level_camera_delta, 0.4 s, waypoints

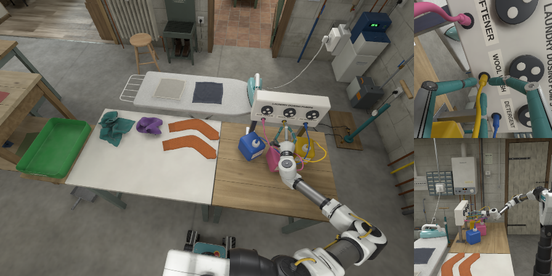R 440 912 645, 23 19 96, 72 -69 -4, 26, tips 0 -20 199, 16 9 199, -17 10 199. Base. Camera 1150, 0 85 53, 100 1 0

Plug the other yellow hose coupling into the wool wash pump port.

R496491494500500500501t500500500i500500500m500500500 B500500501
